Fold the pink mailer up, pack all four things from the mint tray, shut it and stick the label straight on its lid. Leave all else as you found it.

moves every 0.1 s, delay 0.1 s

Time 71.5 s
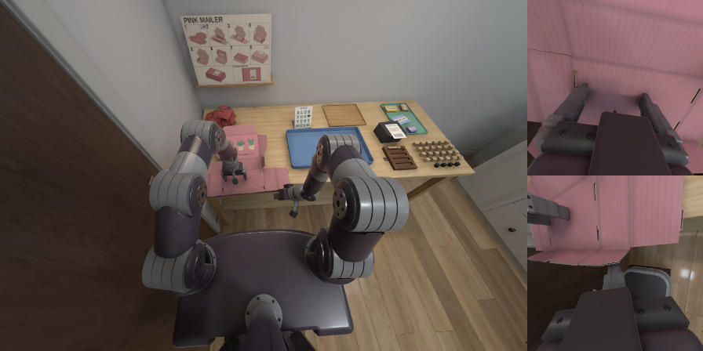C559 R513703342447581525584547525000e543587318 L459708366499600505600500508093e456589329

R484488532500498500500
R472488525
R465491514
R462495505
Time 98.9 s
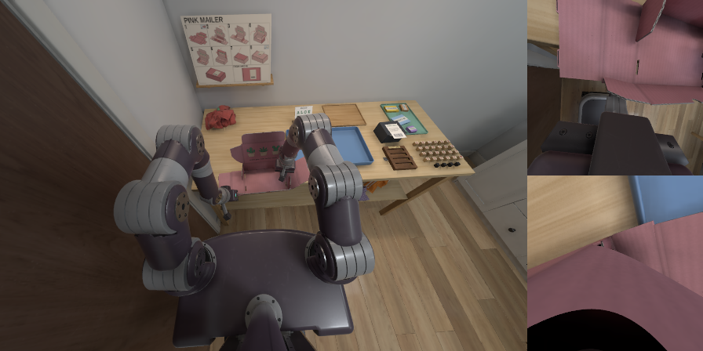C559 R524707372500599510600501494007e530589335 L464701341529589536595469500000e447581318

L527486529502505485500
L536490521502504488500
L536496509501503493500
L532502498
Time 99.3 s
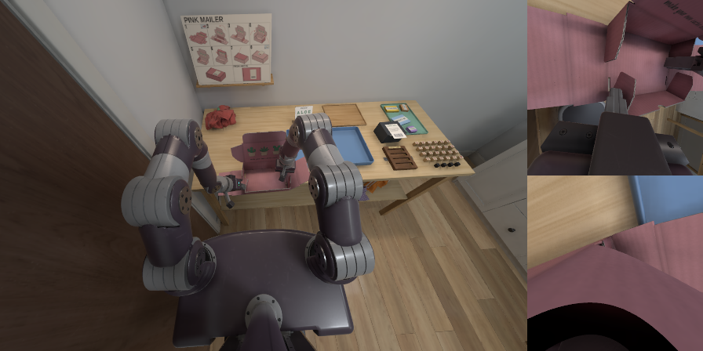C559 R524707372499600510600501494007e530588335 L477697349545582536589454494000e450581321

L528506491
L524507490
L514504493
L503501498
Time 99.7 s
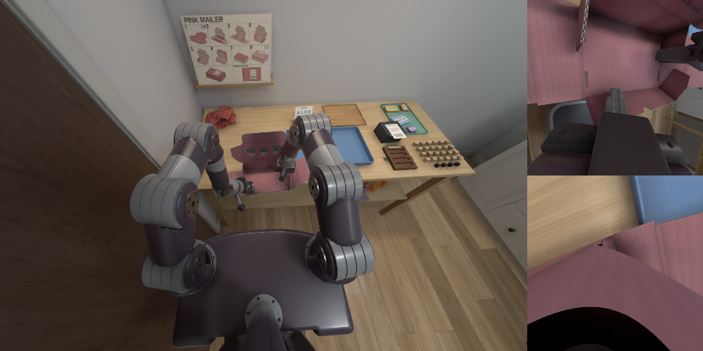C559 R523707372499599510600501494007e530589335 L486700346545582536588454494000e459584321

L490497505
L480494510
L474493510
L472495506500499502500
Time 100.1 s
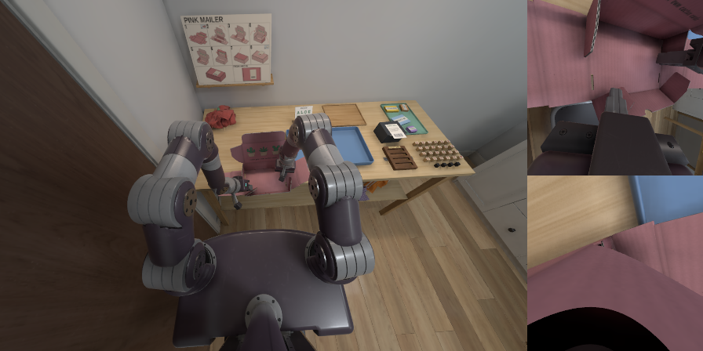C559 R524707372499599510600501494007e530589335 L479698348546581536588453493000e452582321

L472497502500499503500
L473497498500498504510
L477488501503497506508
L483478505506496509520
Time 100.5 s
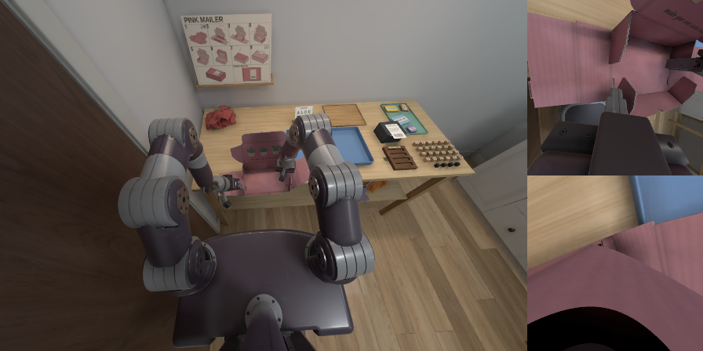C559 R524707372500599510600501494007e530589335 L467695349540583539591458495006e445578319

L494480508509495512500
L503488507510494513526
L507492507511494513500
L508492507511493513513
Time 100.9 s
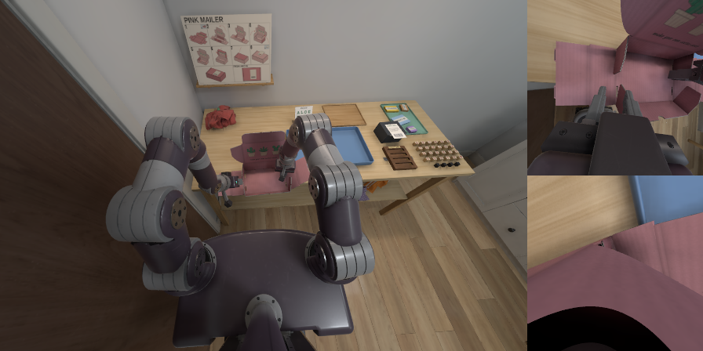C559 R524707372500599510600501494007e530589335 L466689352522582553597476498033e453573312

L508492506511492513500
L507493505511492512514
L507493506511491512500
L506493505510491511500
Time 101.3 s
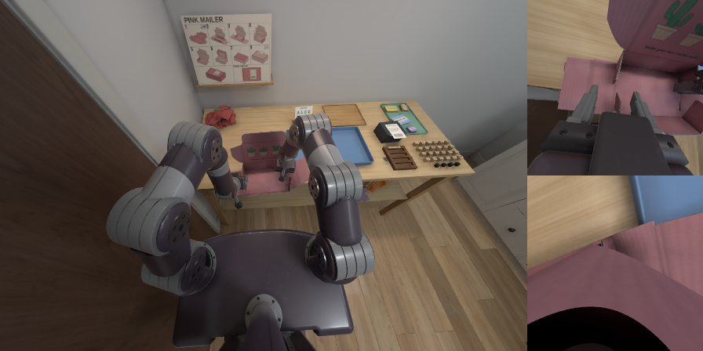C559 R524707372499599510600501494007e530589335 L468686354500574567600494507060e466574308

L504496503506494507500
L502499502502498503500
L501500501
hold
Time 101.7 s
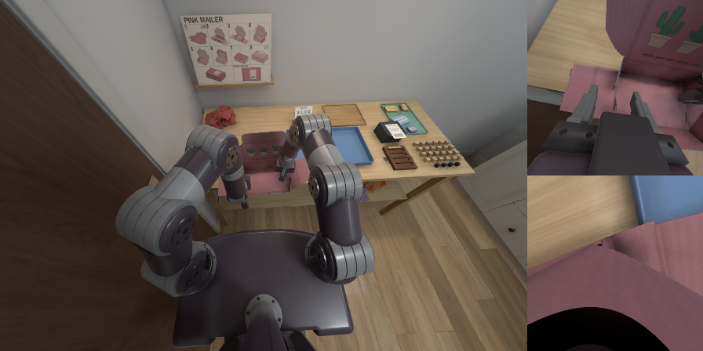C559 R523707372499599510600501494007e530589335 L469684355491571570599500512060e472575307

L501503501500500500497
L506522502
L510541503500500500492
L507543505
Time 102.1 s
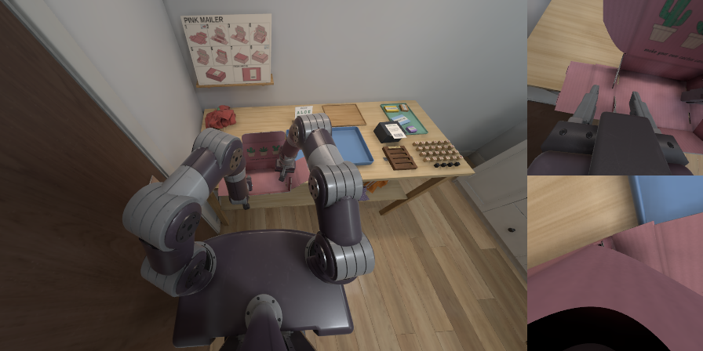C559 R524707372499599510600501494007e530589335 L471693356491571570599500512049e475584311

L502534508500501500491
L499520511
L498508515500500500492
L499502516
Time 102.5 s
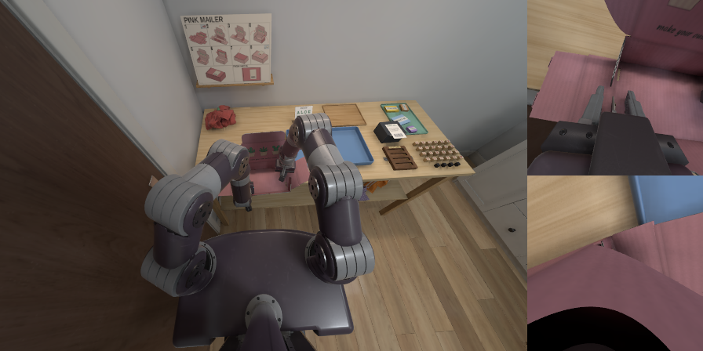C559 R523707372499599510600501494007e530589335 L471703360491571570599500512032e475593315

L500503516500500500492
R500509500 L500504515
L500505514501500500496
L500507512
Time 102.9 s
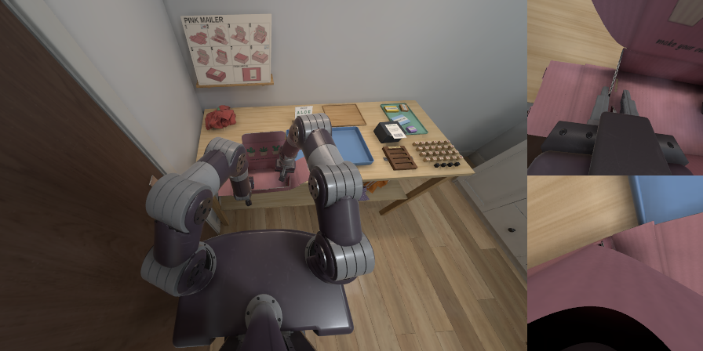C559 R523707373499599510600501494008e530589336 L471703366492571570599500512020e473594317

L500509511
L500509510
R500510500
hold
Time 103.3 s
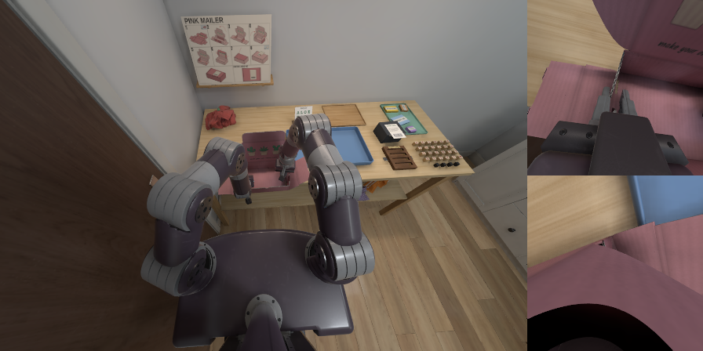C559 R524707374500599510600501494008e530589337 L471703368491571570599500512021e472594319

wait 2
L501507507
L501507507501500500479
L501506507
hold
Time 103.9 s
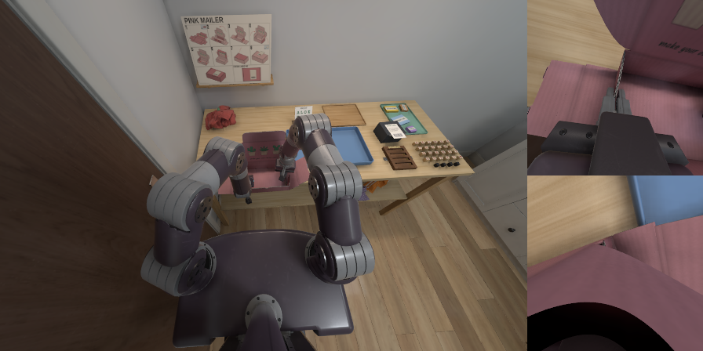C559 R524707373500599510600501494008e530589337 L471703368492571570599500512007e472594319

hold
hold
hold
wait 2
R498501501
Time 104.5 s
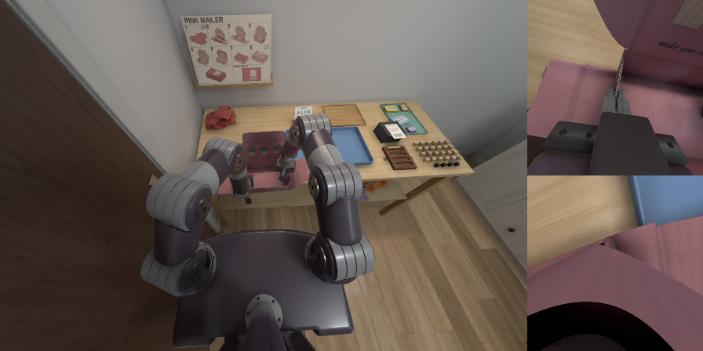C559 R524707373500599510600501494008e530589336 L471703368493571570599499511006e472594318

R496500500500500501511
R495494500
R499490499
R500491500 L500503501
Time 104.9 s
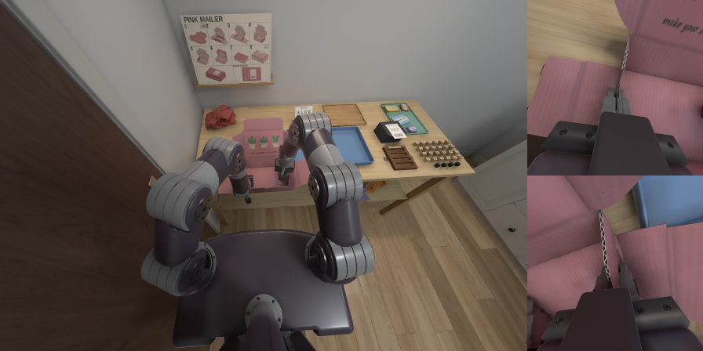C559 R522705372499600510600502494019e529586334 L471704368493572569599499511006e472594317

L500504501
L500506501
hold
R500500500
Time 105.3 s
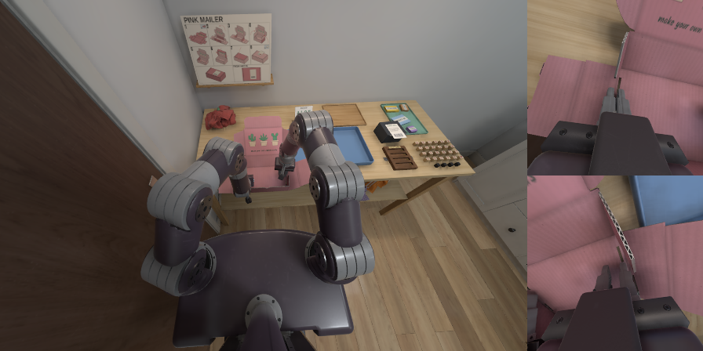C559 R522704372499599510600502494019e530586334 L471704368493572569599499511006e472595318

hold
R500497500 L499506501502499501540
R500482500 L499504501499501502540
R501467500500498500525 L498503500496503502540
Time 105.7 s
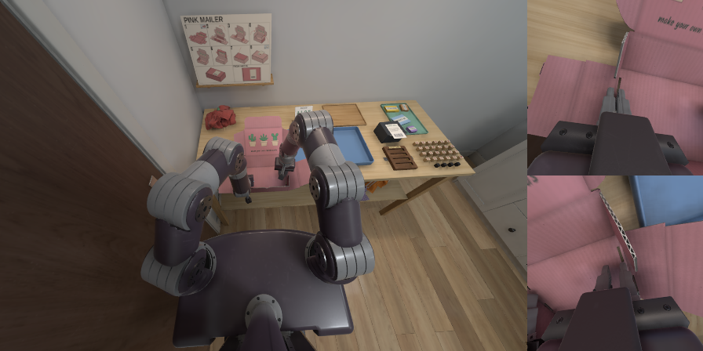C559 R522703372499599510600502494018e529583333 L471704369493572569599499510034e471594318

R508464502497494499500 L497502500497502501514
R515471506494490498519
R515489516493491498500 L500504501500500500500
R509508524494494499490 L501506501499500500500
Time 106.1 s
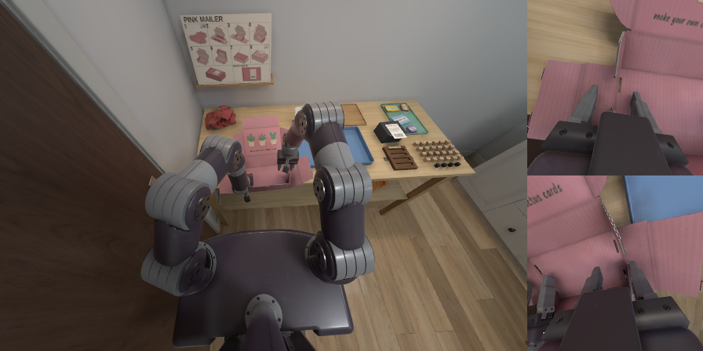C559 R527690374499600505600501504050e533577332 L471705368494576565600501508060e470593318

R503522525496497500500 L500508502498500500500
R499525520 L499509502498500500500
R498516511 L499509501499500501500
R499506503
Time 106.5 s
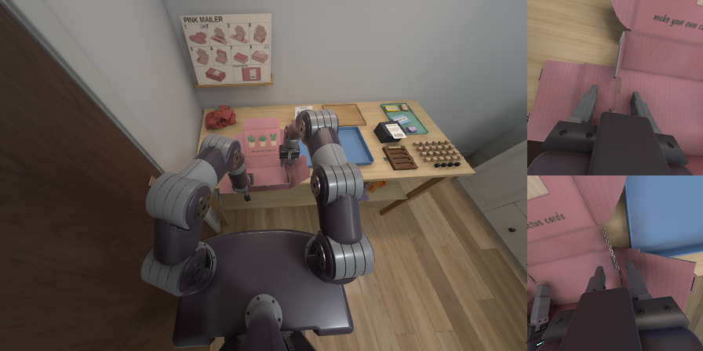C559 R527698384499600499600501507040e534590337 L471706369495579562600500508060e470593319

hold
hold
hold
hold
hold
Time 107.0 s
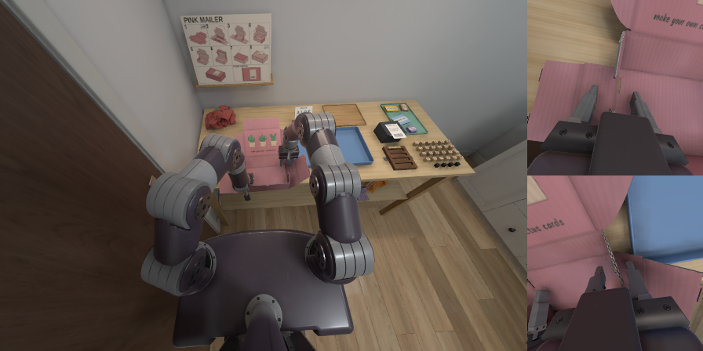C559 R527699384500600500600500507040e534590338 L471706369495579562600501508060e470593319

R497499509500498500497
R496498517500495500500
R497499513
R499500504500499500497
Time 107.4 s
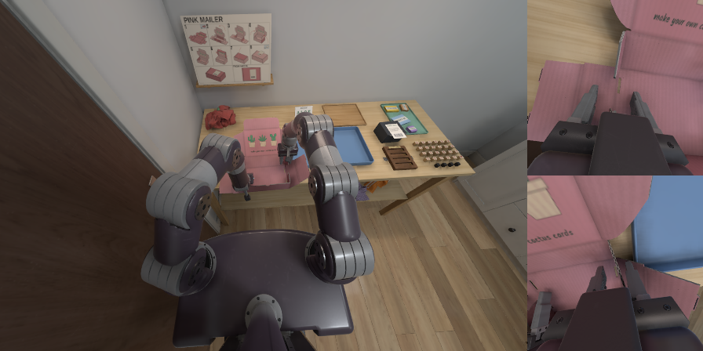C559 R526698389500600500599500512037e533593339 L471706369495579561600501508060e470593319

hold
R500499500501500500497
hold
R499500500500500500497
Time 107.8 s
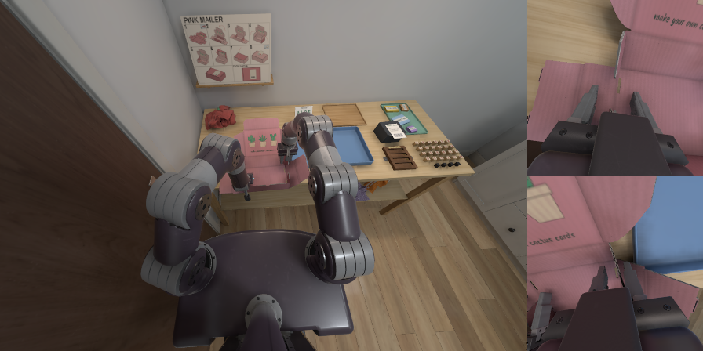C559 R526698389500600501599500512031e533593339 L471706370495579562600501508060e470593319

R499500500
R500500500500500500497
hold
R500500500500500500497
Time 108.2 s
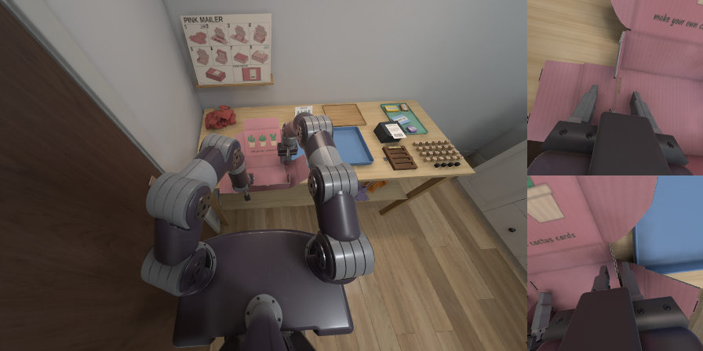C559 R526698389500600500599500512025e533593339 L471706369495579562600501508060e470593319

hold
R500499500500500500497
hold
R500500500500500500497
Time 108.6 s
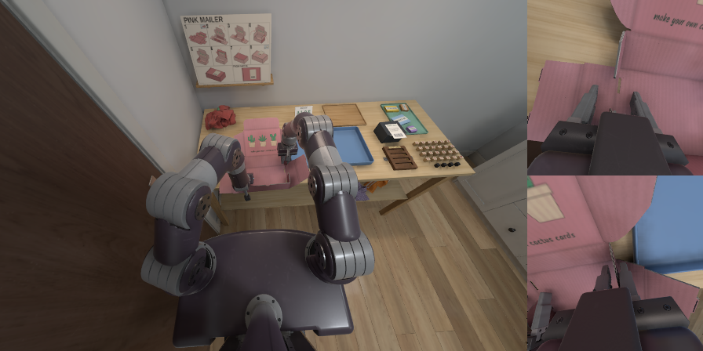C559 R526698389500600500599500512019e533593339 L471706370495579562600501508060e470593319

hold
R499500500500500500497
hold
R500500500500500500497
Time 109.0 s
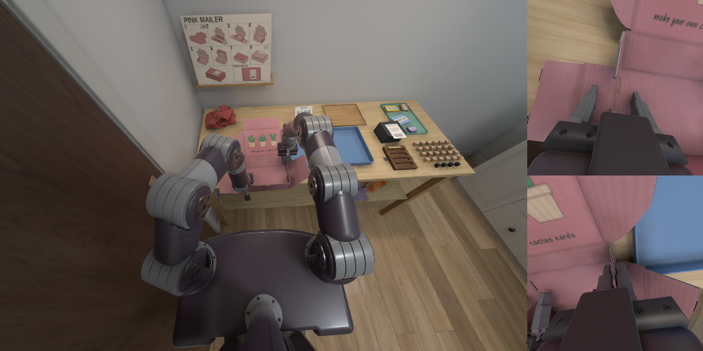C559 R526698389500600500599500512013e533593339 L471706369495579562600501508060e470593319

hold
R500500500500500500497
hold
hold
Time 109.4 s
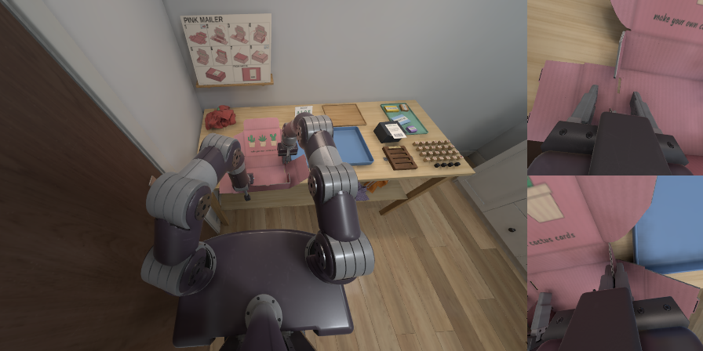C559 R526698389500600500599500512007e533593339 L471706370495579562600501508060e470593319

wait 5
R499500501
hold
hold
hold
R500501494502500500500
R501503488503500500500
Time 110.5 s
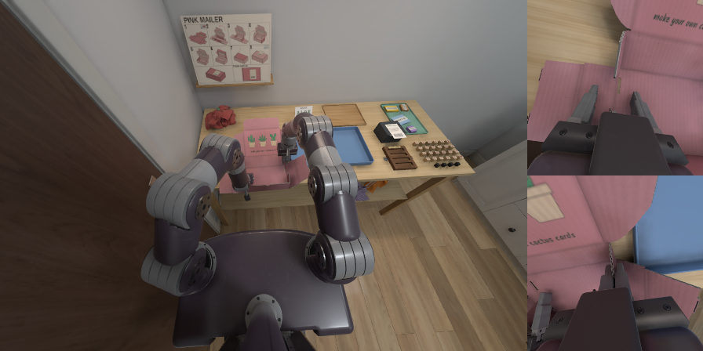C559 R526698388500600502599500512008e533592339 L471706369495579562600501508060e470593319

R502505483503500500500
R502507482503500500500
R501509483503500500500
R501510484502500501500
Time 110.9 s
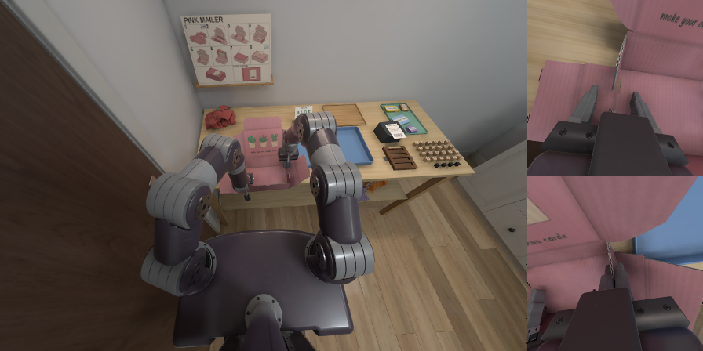C559 R527700382499600508599500512008e533588337 L471706370495579562600501508060e470593320

R501512485502501501500
R500513487501503500500
R497512490500507501500
R496512493499509501500
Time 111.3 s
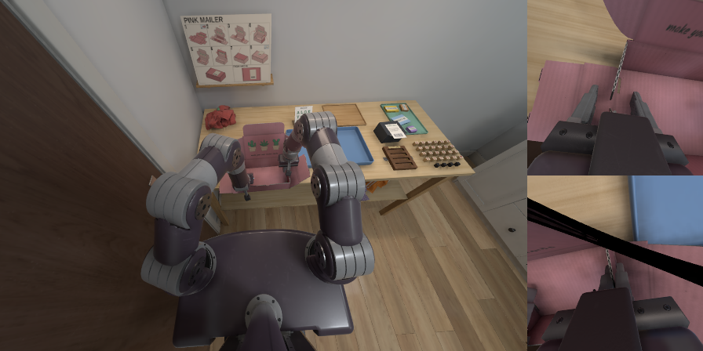C559 R527704378499599511600501507008e533588336 L471706370495579562600501508060e470593320

R495512495499511501500
R494512496499511502500
R496509498499507502500
hold
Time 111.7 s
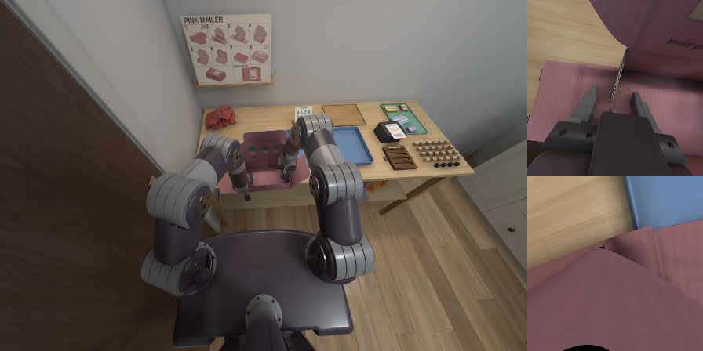C559 R525707376499599512600502493008e531590336 L471706370495579562600501508060e470593320

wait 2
R499506500
R499507500
R499508500
R499509500
hold
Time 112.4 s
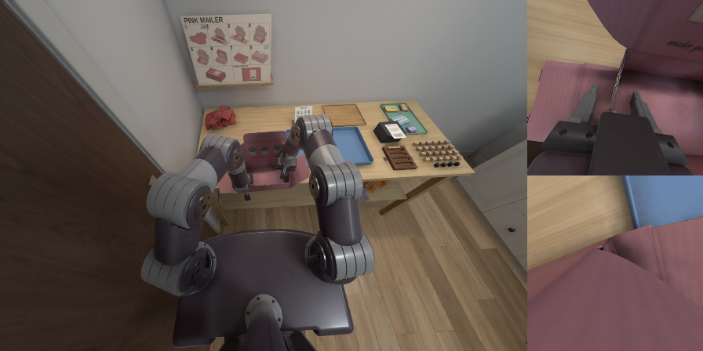C559 R525707376499599512600501493008e531590337 L471706370495578562600501508060e470593320

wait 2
L499505500501497501500
L499502499501495501500
hold
L500502501501498500462
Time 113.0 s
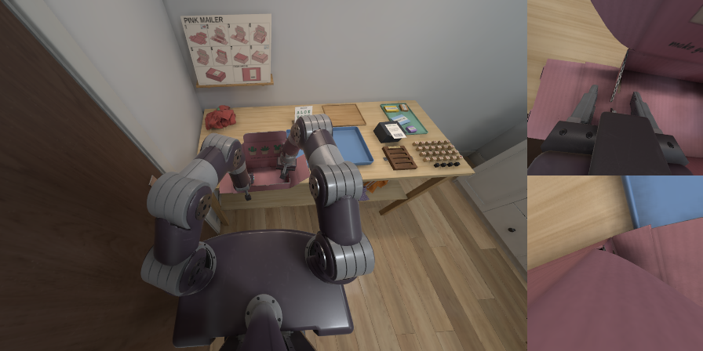C559 R525707376499599511600501493008e531590336 L471706370492579561599501512060e471593320

L501502503501499500500
L502502505501500501460
L503502505501500501472
L503502505
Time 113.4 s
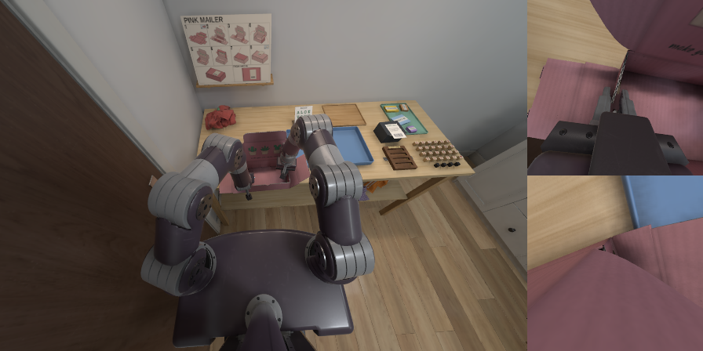C559 R525707376499599511600501493008e531590336 L472706371492579561599501512007e471593320

L502503503
R499509500
L501503503
hold
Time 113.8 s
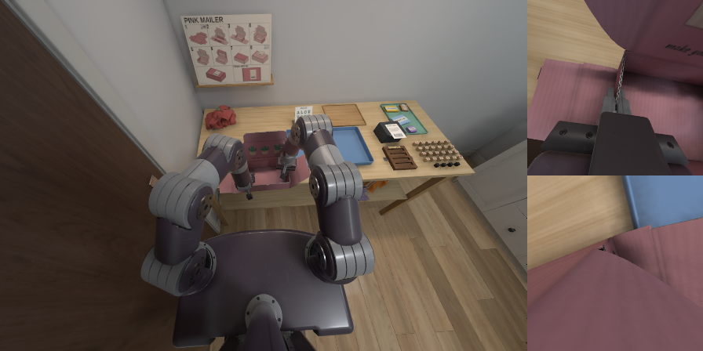C559 R525707376499599511600501493008e531590336 L472706371493579561599501511007e472593320

hold
L500505503
R499508500 L500507503
R498506500
R498503500500501501506
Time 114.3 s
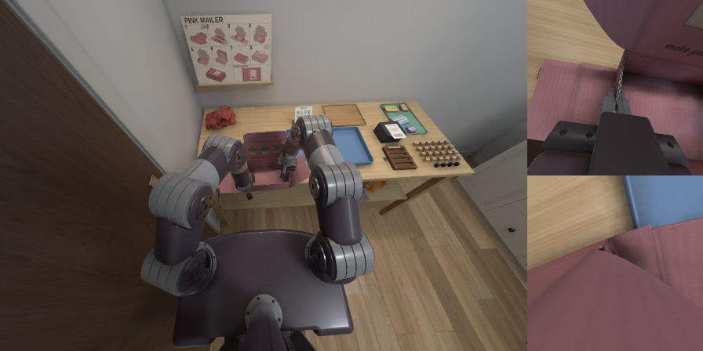C559 R525707376499599511600501493008e531590337 L472706371493579561599500511007e471593320

R497501500
R498500500499500501507
R499494500
R501488500
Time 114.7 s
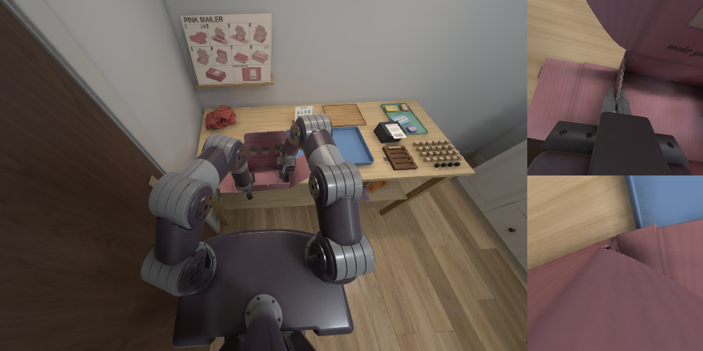C559 R524706376499599510600502493021e531589335 L473706371493579561599500511007e472593319

R500490500
R500496500
hold
hold
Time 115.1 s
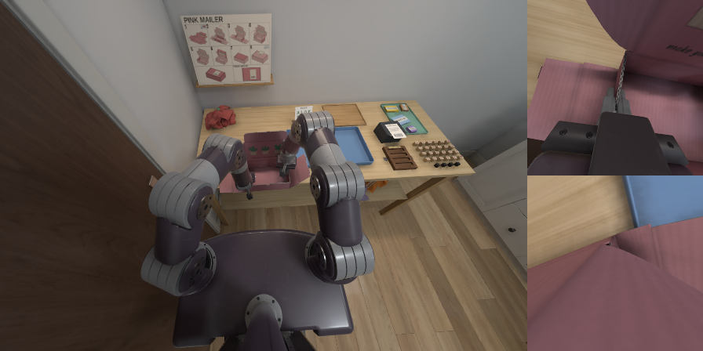C559 R524704376499599510600502493021e531587335 L472706371493579561599500511007e471593320

R503479501502494499503
R506459502504488497500
R508455502507488497500
R508462502510490498492
